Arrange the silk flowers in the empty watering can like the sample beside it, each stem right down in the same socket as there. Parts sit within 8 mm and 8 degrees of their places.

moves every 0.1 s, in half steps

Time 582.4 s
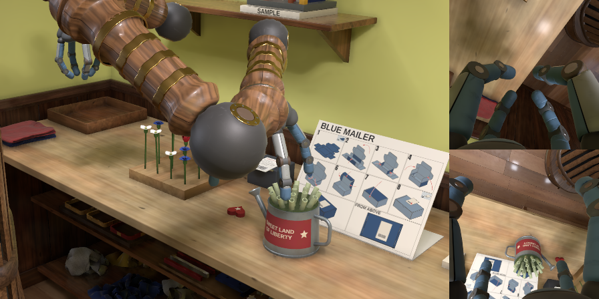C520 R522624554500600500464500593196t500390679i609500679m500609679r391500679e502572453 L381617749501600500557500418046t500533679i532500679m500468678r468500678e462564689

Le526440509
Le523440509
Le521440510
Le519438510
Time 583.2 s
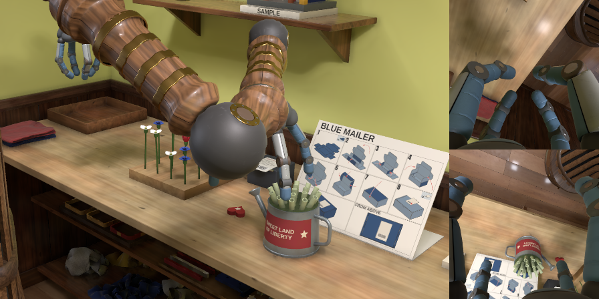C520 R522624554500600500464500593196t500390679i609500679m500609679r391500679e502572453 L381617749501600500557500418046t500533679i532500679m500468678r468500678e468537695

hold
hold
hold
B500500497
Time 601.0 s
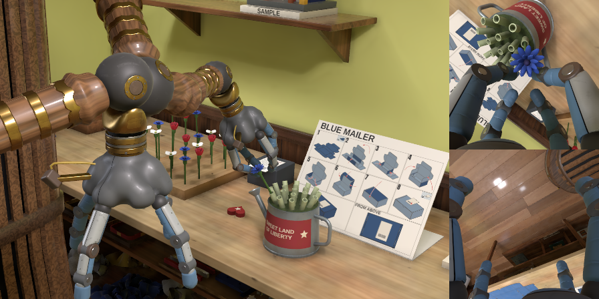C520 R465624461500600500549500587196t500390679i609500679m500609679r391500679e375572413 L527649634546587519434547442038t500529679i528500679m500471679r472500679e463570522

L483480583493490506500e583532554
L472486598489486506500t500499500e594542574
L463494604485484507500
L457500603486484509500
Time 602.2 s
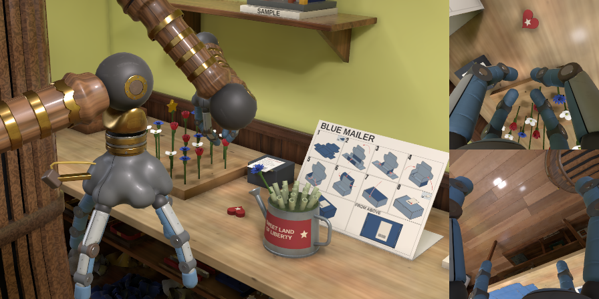C520 R466624461500600500549500587196t500390679i609500679m500609679r391500679e375572413 L497652697516599505461511409036t500528679i528500679m500472679r472500679e505598590

L445516596493476514500e507516607
L444518592493476514500e504512604
L447524587493478514500e500506596
L453526578494480511500
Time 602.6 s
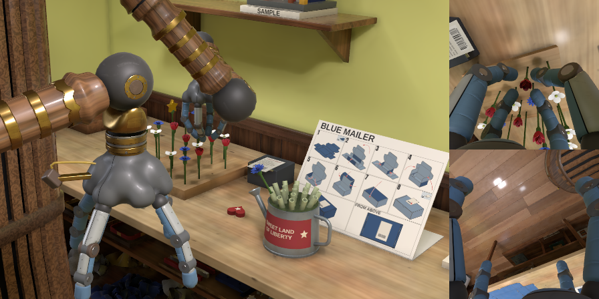C520 R466624461500600500549500587196t500390679i609500679m500609679r391500679e375572413 L485657716505600499477500403036t500528679i528500679m500472679r472500679e506601615

L467528556498482511500
L481530535500486508500
L493518516501492504500
hold
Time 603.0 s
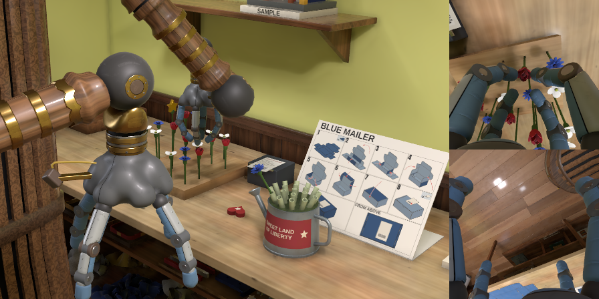C520 R466624462500600500549500587196t500390679i609500679m500609679r391500679e375572413 L481662723500600497486497401036t500528679i528500679m500472679r472500679e505601625

hold
L498498498
hold
hold
hold
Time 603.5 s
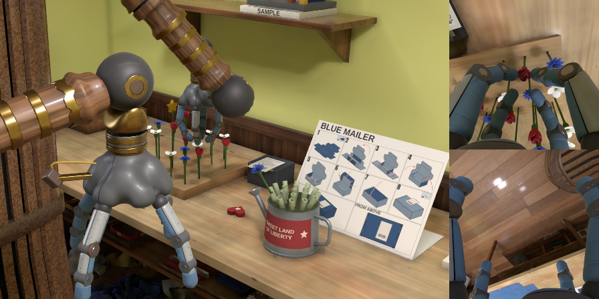C520 R466624462500600500549500587196t500390679i609500679m500609679r391500679e375572413 L481661723500600498485498401036t500528679i528500679m500472679r472500679e505601624

L498498498
hold
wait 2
L497516503
L497534503
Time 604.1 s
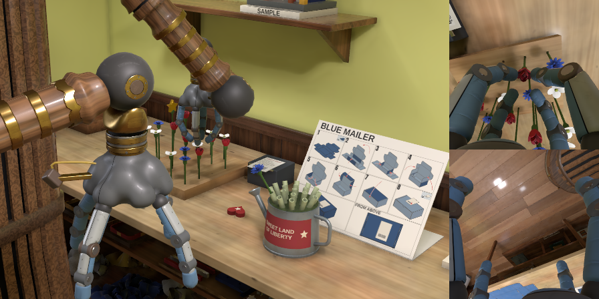C520 R466624461500600500549500587196t500390679i609500679m500609679r391500679e375572413 L481663723500600498485498401036t500528679i528500679m500472679r472500679e505601624

L496546501
L500552498t500497500i497500500m500503500r502500500
L499556496t500496500i496500500m500505500r505500500e491508488
L499554494t500493500i494500500m500507500r507500500e493508487
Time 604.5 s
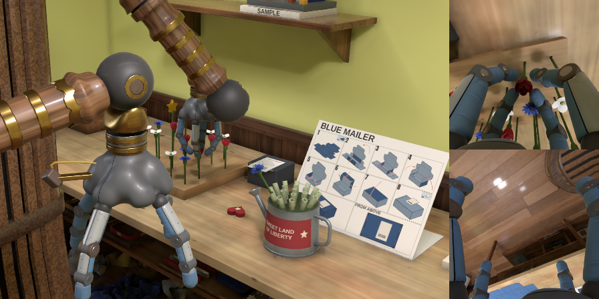C520 R466624462500600500549500587196t500390679i609500679m500609679r391500679e375572413 L481674723500600498485498401032t500525679i526500679m500474679r473500679e502604623

L499544494i494500500r511500500e491508488
L499534494t500495500i494500500m500506500r505500500e492508490
L500518498t500495500i494500500m500506500r506500500e496502493
Lt500498499i497500498m500503498r503500498e501500494
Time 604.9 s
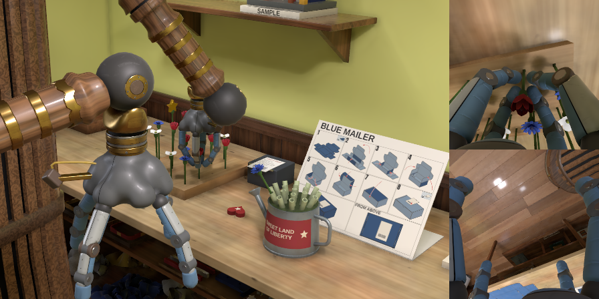C520 R466624461500600500549500587196t500390679i609500679m500609679r391500679e375572413 L481682722500600498485498401018t500519679i519500680m500481679r481500679e500605622

Lt500495498i492500496m500507496r509500496
Lt500496500i496500500m500504500r504500500
Lm500502502
Lt500497501i498500502m500501502r501500502
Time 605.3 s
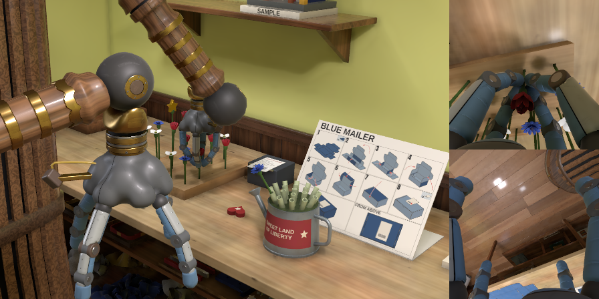C520 R466624461500600500549500587196t500390679i609500679m500609679r391500679e375572413 L481682722500600498485498401009t500514679i514500679m500486679r487500678e500605621

Lt500496500i495500500m500505500r504500500
Lt500495500i494500500m500506500r505500500
Lt500494500i494500500m500506500r506500500
Li497500499m500502499r502500499
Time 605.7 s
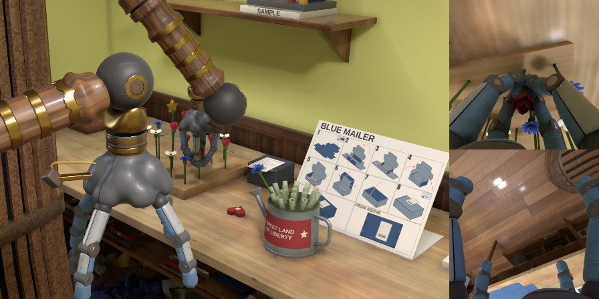C520 R466624461500600500549500587196t500390679i609500679m500609679r391500679e375572413 L481682722500600498485498401003t500511680i511500681m500489680r489500680e500605621

L498492500t500496497i493500495m500507495r506500495
L498482500t500494494i488500492m500512492r511500492
L498470500t500492494i486500491m500515491r514500492
L498460500m500513492r513500493
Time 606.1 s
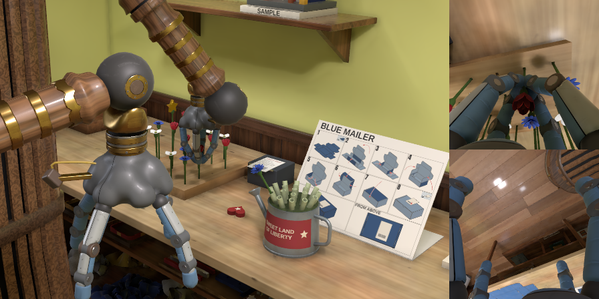C520 R466624462500600500549500587196t500390679i609500679m500609679r391500679e375572413 L481678722500600498485498401001t500510678i510500679m500490679r490500679e501605621

L496456501m500512493
L496458501i488500493r512499493
L498476500
L498492500
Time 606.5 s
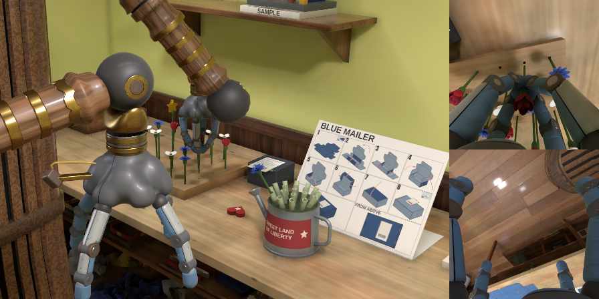C520 R466624461500600500549500587196t500390679i609500679m500609679r391500679e375572413 L481670722500600498485498401000t500510679i510500679m500490679r490500679e502603622

hold
hold
L502480491502500498500e511492485
L509460476503500497500e518488470
L522452452503500497500e520484442
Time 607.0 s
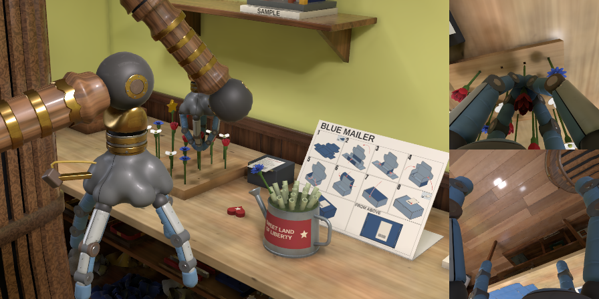C520 R466624462500600500549500587196t500390679i609500679m500609679r391500679e375572413 L482666720501600500485500401000t500510679i510500679m500490679r490500679e504602619

L532452432503500495500e520482422
L538454420505498495500e519476408
L541458413503498495500e518472402
L542460411503500495500e513466399
